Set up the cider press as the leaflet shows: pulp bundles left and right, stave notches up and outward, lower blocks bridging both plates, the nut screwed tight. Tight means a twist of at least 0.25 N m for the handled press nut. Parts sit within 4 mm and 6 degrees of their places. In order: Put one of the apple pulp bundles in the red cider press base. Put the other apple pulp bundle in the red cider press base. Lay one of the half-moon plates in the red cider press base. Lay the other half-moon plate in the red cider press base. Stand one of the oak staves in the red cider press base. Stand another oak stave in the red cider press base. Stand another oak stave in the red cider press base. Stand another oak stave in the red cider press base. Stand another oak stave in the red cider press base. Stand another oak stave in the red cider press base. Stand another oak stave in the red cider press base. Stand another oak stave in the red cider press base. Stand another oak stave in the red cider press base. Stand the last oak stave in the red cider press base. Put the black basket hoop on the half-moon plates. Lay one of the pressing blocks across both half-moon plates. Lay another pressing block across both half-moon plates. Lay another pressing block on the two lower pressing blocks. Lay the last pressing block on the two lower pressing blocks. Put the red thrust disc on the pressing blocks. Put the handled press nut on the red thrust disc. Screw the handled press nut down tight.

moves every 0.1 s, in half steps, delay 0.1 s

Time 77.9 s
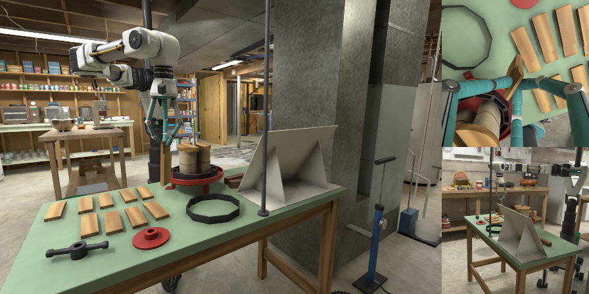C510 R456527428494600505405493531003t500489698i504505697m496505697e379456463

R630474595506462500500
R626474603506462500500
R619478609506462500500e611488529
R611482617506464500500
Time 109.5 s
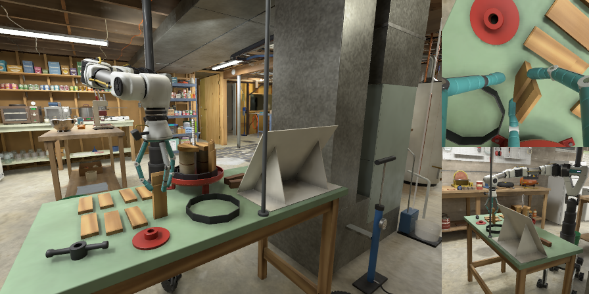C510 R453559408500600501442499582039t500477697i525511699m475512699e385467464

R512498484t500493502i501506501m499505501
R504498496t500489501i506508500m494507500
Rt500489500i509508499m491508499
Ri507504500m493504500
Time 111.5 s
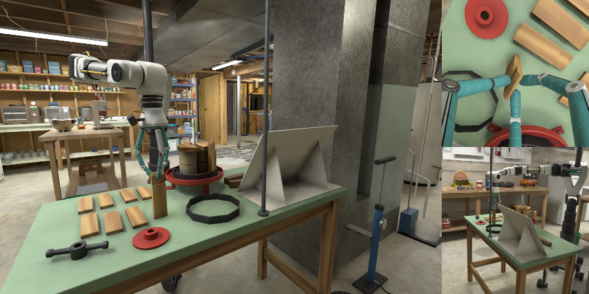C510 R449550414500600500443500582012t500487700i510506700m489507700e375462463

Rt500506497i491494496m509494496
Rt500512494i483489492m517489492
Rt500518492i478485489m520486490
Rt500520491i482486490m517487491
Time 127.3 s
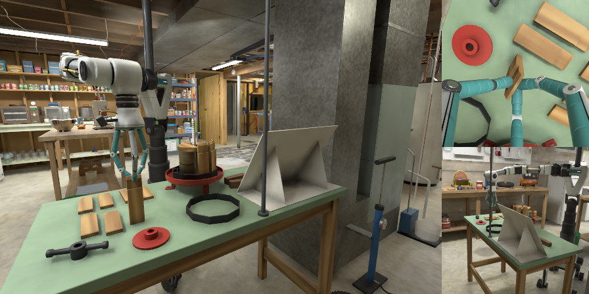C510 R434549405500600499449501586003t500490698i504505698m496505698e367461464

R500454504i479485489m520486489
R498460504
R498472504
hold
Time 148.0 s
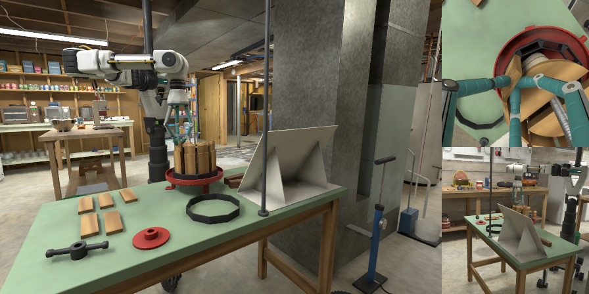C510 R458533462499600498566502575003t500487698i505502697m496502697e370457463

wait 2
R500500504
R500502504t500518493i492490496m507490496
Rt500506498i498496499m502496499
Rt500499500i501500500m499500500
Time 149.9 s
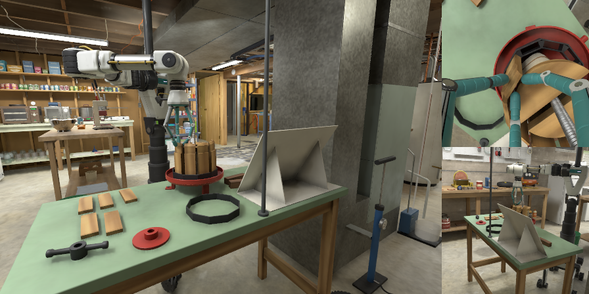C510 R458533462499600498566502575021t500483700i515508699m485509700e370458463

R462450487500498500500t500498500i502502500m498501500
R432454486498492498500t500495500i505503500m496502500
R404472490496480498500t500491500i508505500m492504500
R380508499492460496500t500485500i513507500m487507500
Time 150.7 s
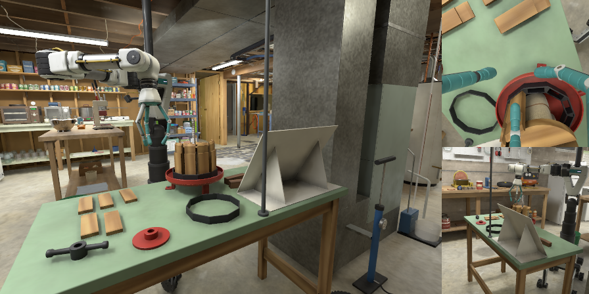C510 R431534459505599490535507593061t500463700i532519699m468518700e342457469

R390612511474408499500
R398618510470408503500e398496566
R406624510470410505500
R422624508470420505500
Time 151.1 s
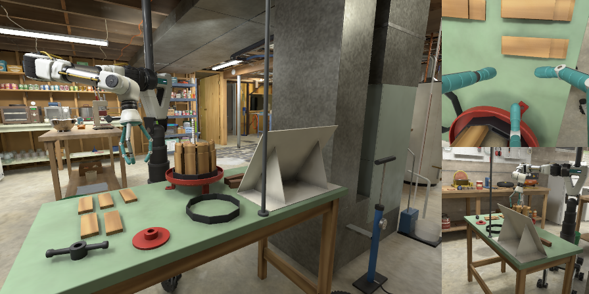C510 R413553460512597480484522596061t500463700i532519699m468518700e321457480

R434618508476434505500
R454596507482454504500
R470568505488472504500
R486536504
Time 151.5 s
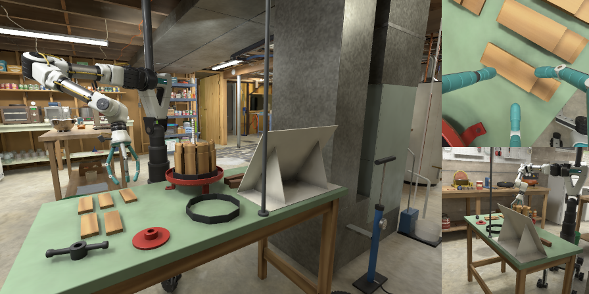C510 R403572460519594472450533580061t500463700i532519699m468518700e314455485

hold
hold
R500498502
hold
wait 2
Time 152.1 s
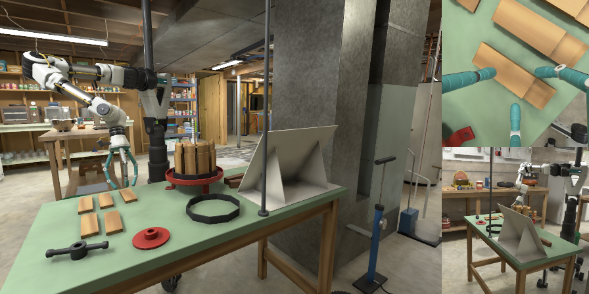C510 R402575460519594471447534578061t500463700i532519699m468518700e315455485

hold
R502498502
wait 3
R502510502
R502522502
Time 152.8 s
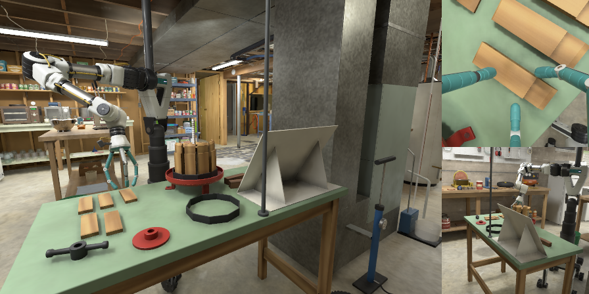C510 R402575460519594471448534578061t500463700i532519699m468518700e315456485

R502532502
R502532502
R500524502
R500512502t500503500i498499500m503499500
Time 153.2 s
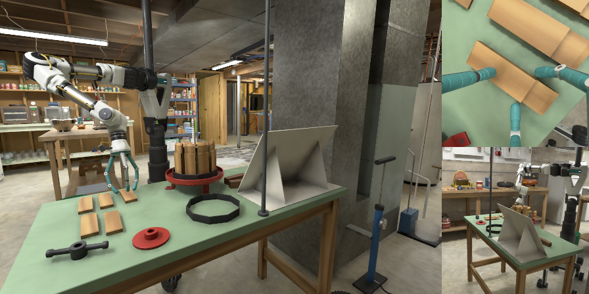C510 R402580460519594471448534578061t500463700i532519699m468518700e318457482

Rt500505500i493496500m505497500
Rt500505500i496498500
Rt500505500i496498500m504498500
Rt500501500i499500500m501500500
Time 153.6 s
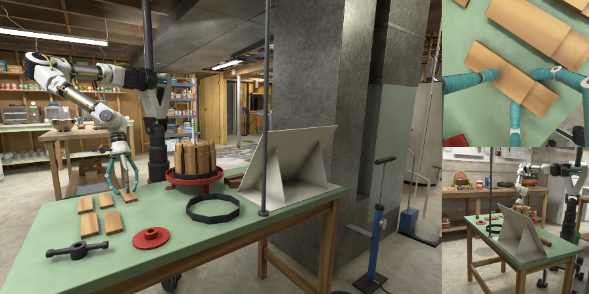C510 R402582460519594471448534578051t500468700i528516699m472516700e319457482

Rt500505499i493496499m506497499
Rt500505498i492495498m508496498
Rt500505499i492495498
Rt500503500
Rm507498499
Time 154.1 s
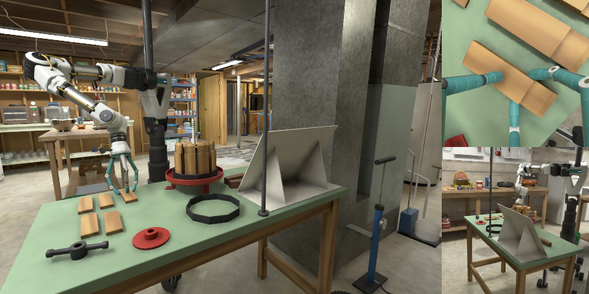C510 R402582460519594471448534578042t500475698i526512699m474513699e319457482

R500494504
R498476508t500497501i498502501m502501501
R494454512e467492525
R492424516i497502500m503502500e445484543
R494402514e443484549
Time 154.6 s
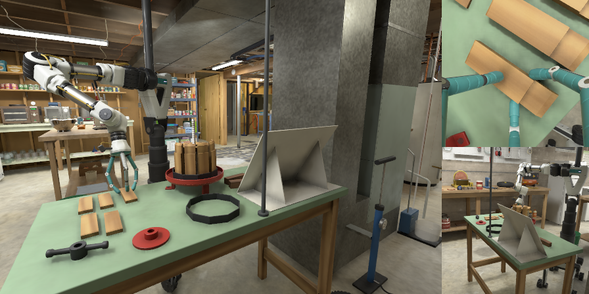C510 R402579460519594471448534578044t500474699i526514700m474514700e317456483

R506394494i496500499m504500499e457488539
R523402469502500500500i495499499m505499499
R539428445510500506500
R548452429520500512500m505499499
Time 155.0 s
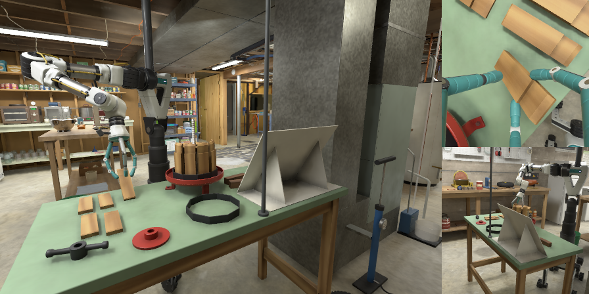C510 R403563460519594471448534578045t500473699i526515700m474515700e310454489

R550476427532500521500i494498499m506499499
R550490431539500525500m506498499
R541498445537500525500i493498499m507498499
R533502459532500521500i493498499
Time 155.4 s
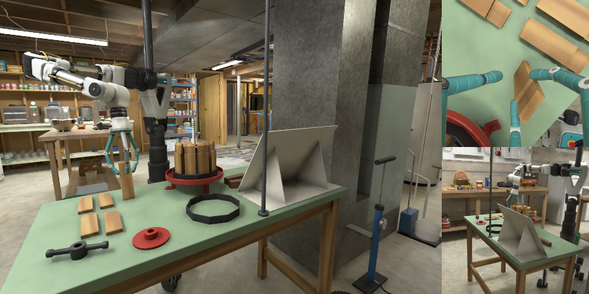C510 R409558449509599486445517582044t500473699i526515700m474515700e321456480

R519502478m507498498
R508500492i492498499
Rm507499498
hold
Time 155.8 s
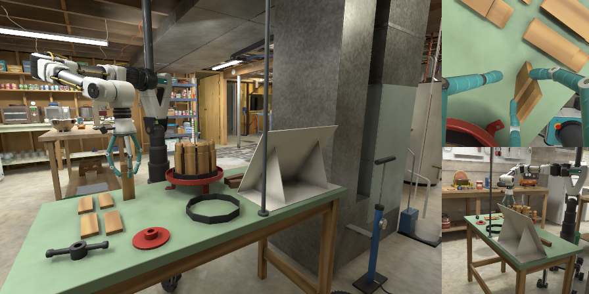C510 R413558444500600500444500583044t500473699i526514700m475513700e333459473

Ri491499498
R500498504500500500500m508499498
R498500504i490499498m508499499
R500504504
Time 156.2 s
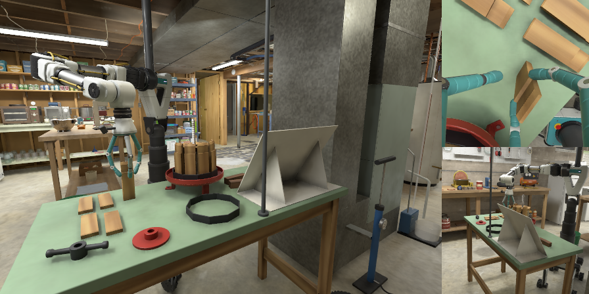C510 R413558444500600500444500583043t500473699i525513700m475514699e333459473

R504506494i490499498m509499499
R514506480
R519506474i489499498m510499498
R516504480i489500498
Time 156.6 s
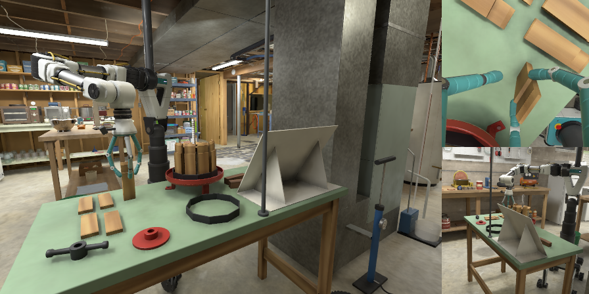C510 R414559443500600500444500583043t500473699i525513699m475514700e334459473

R508502490t500494500i495503499m505502499
R502502498t500488500i501507499m498506499
R500500502i502508499m497506499
R498496502i503506499m496505499
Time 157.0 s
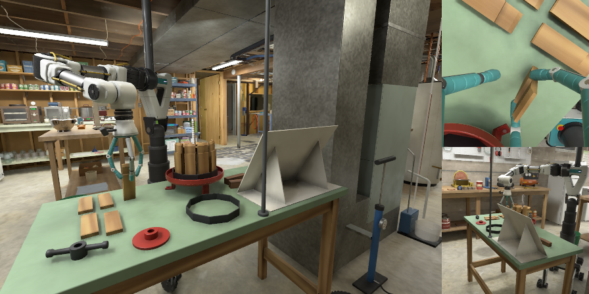C510 R416560440500600500444500583050t500467700i526516699m474516699e337460471

R496488510t500507500i501498500m499499500
R488476520t500501500i501496501m499497501
R479466534t500506499i493492499m507492499
R473458541t500502500i500498501m500498501
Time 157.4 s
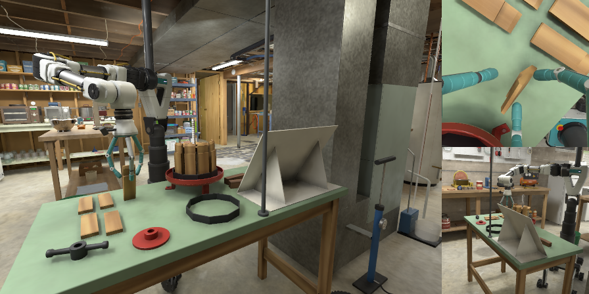C510 R415559441500600500444500583055t500466700i528518699m471518699e336459472

R471456545t500499500i497497500m503498500
R473458543t500503500i497498500m504498500
R479468534t500512497i485491496m515492496
R488480520t500504500i499499500m502499500
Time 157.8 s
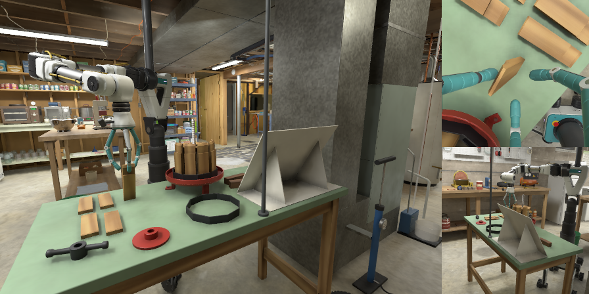C510 R411552447500600500444500583048t500466699i524514699m475514699e329457475

Rt500499501i501501501m499500501
Rt500498502i507504503m493504503
R500496504t500505501i496498501m504498501
Rt500511500i490494500m510494500
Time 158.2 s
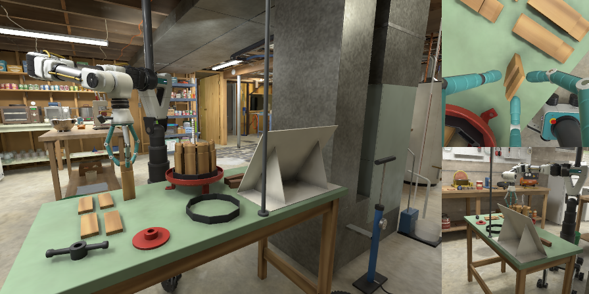C510 R409550449500600500444500583039t500471699i521512699m478512699e327457477

Rt500512500i489494500m511494500
Rt500513500i491495500m509494500
Rt500505500i496498500m504498500
Rt500505500i497498500m503498500
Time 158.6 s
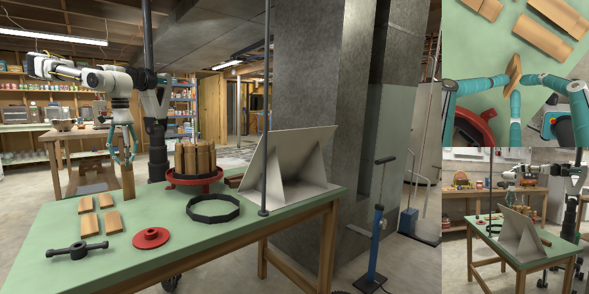C510 R409550449500600500444500583013t500486700i511506700m489506700e327457477

Rt500507497i492494496m509494496
Rt500514494i484490492m516490492
Rt500520491i477485488m523485488
Rt500521491i481486490m518486490
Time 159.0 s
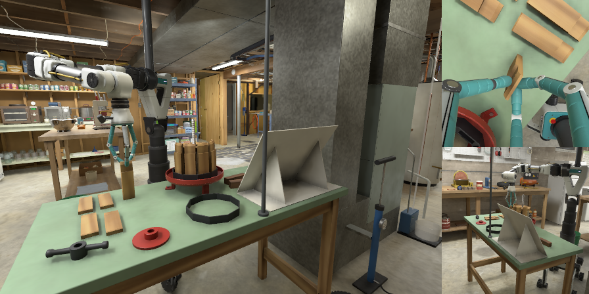C510 R409550449500600500444500583004t500488699i505505697m495505698e327457477

R500490502i482485491m517485491
R500476502
R500462502t500519493i483484491m517484491
R500452504
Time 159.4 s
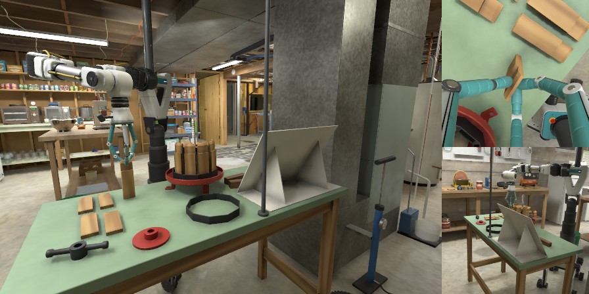C510 R409548449500600500444500583003t500489698i504505698m496505697e326457477

R500458504i480486489m520486489
hold
hold
hold
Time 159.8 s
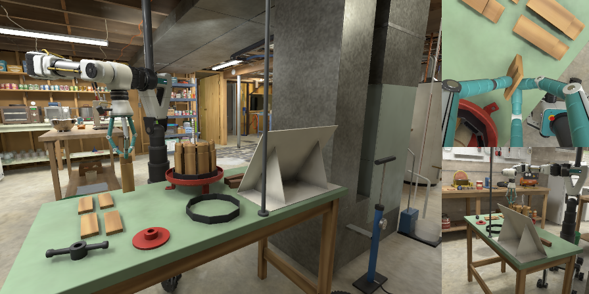C510 R409543449500600500444500583003t500489699i504505697m496505697e326456477

hold
R506492508498512500500
R514486514498528498500
R527476527498556496500
R537466537498582494500
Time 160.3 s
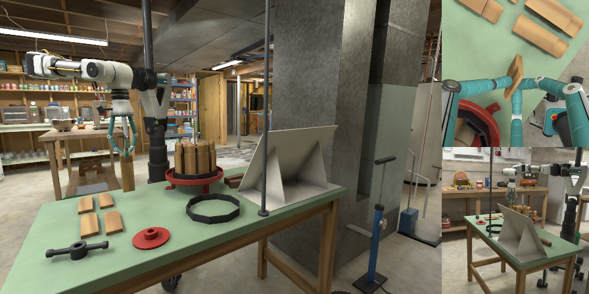C510 R410542450500600500449501586003t500489699i504505697m496505697e326456477

R549458545496602492500
R553456549498614492500
R557454551498620490500
R557454553500624488500
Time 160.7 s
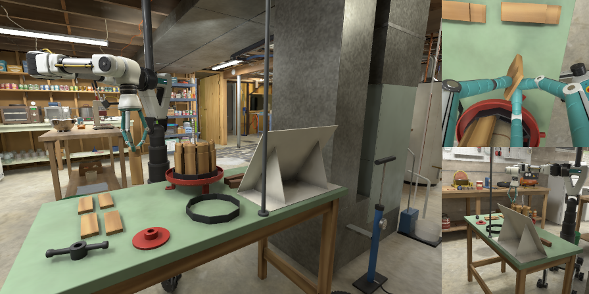C510 R418536456504600497499503600003t500489699i504505697m496505697e328456476

R557454553502624486500
R557454553502622484500
R559456553504618484500
R559458553504610484500
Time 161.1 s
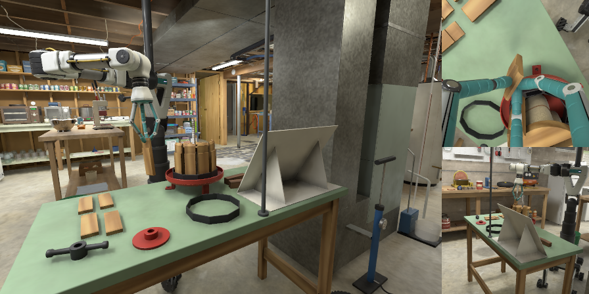C510 R427529464507599493564501577003t500489699i504505697m496505697e333456473

R561466547504592486500
R563478543504568490500
R561492531504542494500
R559504525
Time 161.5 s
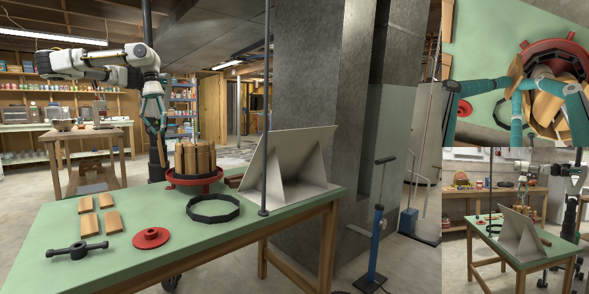C510 R438524471511599490595493532003t500489699i504505697m496505697e342457469

R546508515
R532506513e528490491
R516502508498500498500e508484496
R508498506
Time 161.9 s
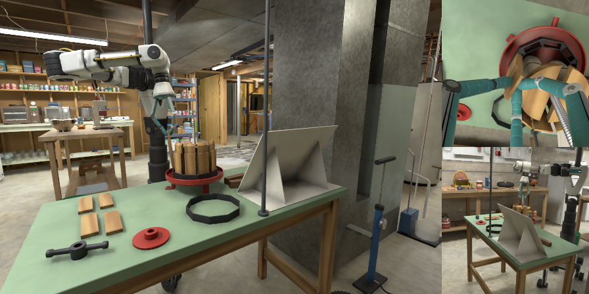C510 R446525474510599490597492523003t500489699i504505697m496505697e352459466

hold
hold
hold
hold
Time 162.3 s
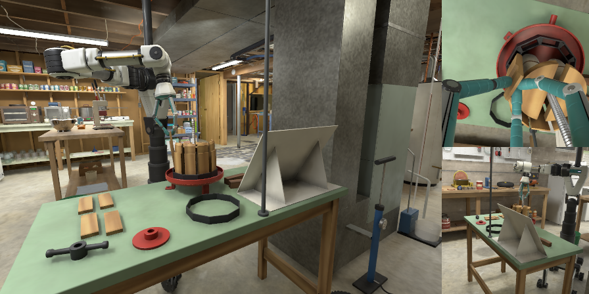C510 R447525475511599490597491523003t500489699i504505697m496505697e352457466

hold
hold
R498498504
R496498504
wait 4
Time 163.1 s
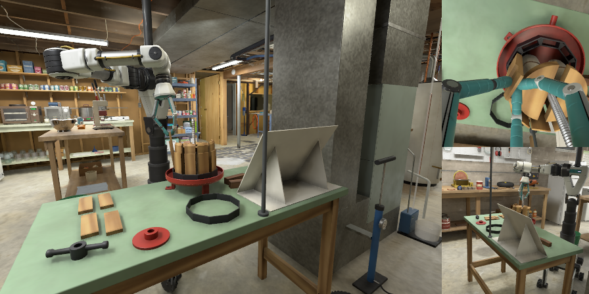C510 R447525475511599490597491523003t500489699i504505697m496505697e352457466

Rt500520492i481486490m519485490
Re498510500
hold
Ri480486489m520486489
hold
Re498522500
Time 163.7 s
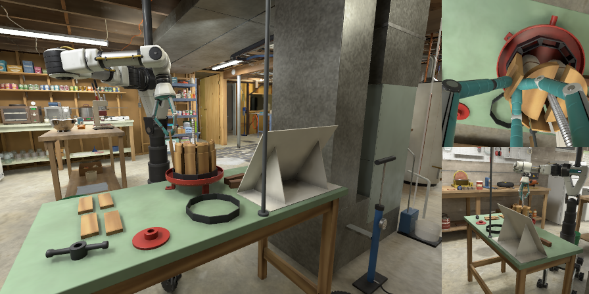C510 R447525475511599490597491523003t500489699i504505697m496505698e352457466

Re498522500
Re498522500
Re498522500
Re498524500
R500500502
R500506502498500500500
R500510502
R498512504
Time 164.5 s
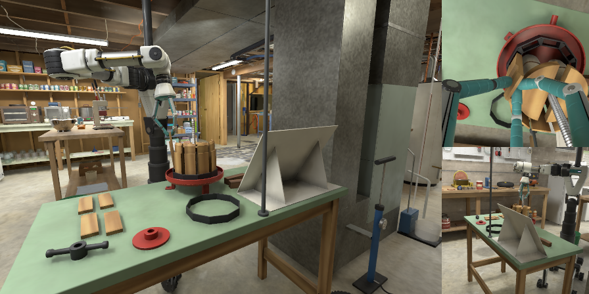C510 R447526475511599489597491523003t500489698i504505697m496505697e352457466

R496508502
R492504502
R494504502
R498504506
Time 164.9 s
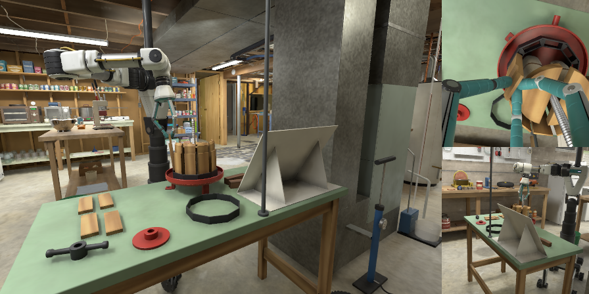C510 R446528474511599489597492523003t500489699i504505697m496505697e351458466

R506502514498500504500e520602502
R508502516498500506500e534632505
R512504510502502512500
R514512498508504516500
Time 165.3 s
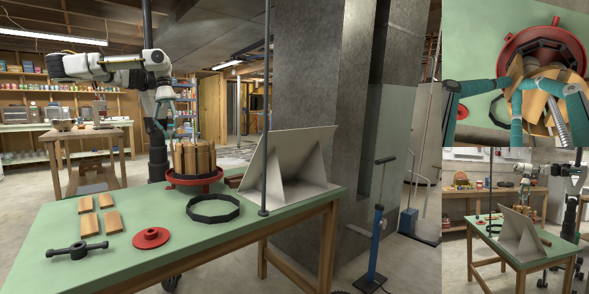C510 R448528476510599488597493525003t500489698i504505697m496505697e353461466

R518518484514506520500
R523522477518506520500
R521524476514504516500t500519493
R516526482508502512500
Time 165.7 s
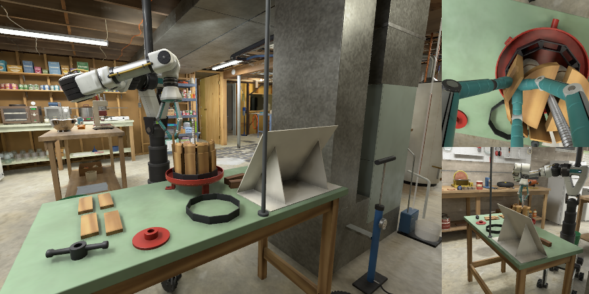C510 R451530474501600495597501523003t500490698i503505697m496506697e364478466

R506516492504500506500
hold
hold
R500502500
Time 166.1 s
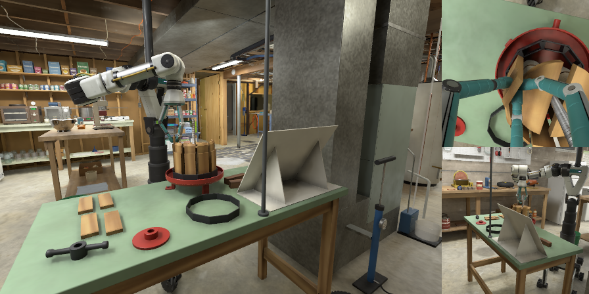C510 R452532472497600498597504523002t500490698i504505697m496505697e368481467

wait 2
R500498502
R498490502
R494484506496500496500
R490480510492502492500
R482478514488502486500
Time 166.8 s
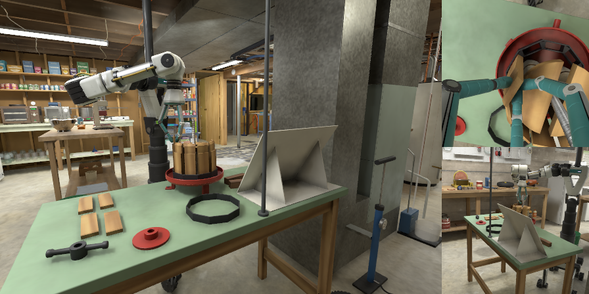C510 R452532472497600498597504523003t500490698i504505697m496505697e368481466

R478482517486502484500
R478488517486500484500
R482492518490500488500
R488494512494500492500
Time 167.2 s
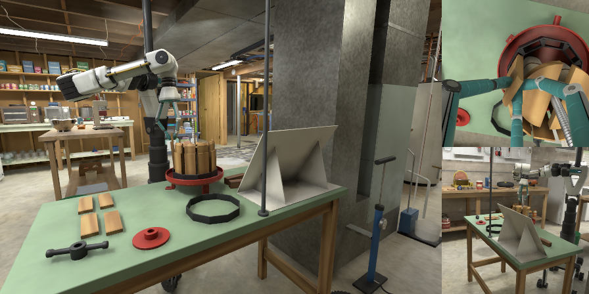C510 R449529473505599491598497522003t500490698i504505697m496505697e360477467

hold
R498496504
hold
hold
